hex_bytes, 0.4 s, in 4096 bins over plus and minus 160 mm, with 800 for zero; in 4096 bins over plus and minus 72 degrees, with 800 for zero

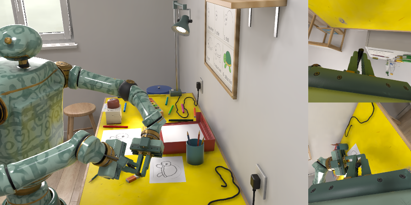R -89 552 912, 58 65 50, -21 71 -67, 9. L -73 615 985, -25 55 -80, 95 0 -30, 12. Base. Camera 769, -2 35 94, 100 4 0

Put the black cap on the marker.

7DC7FC84A800800800FF1800800800800800800FF6800800800
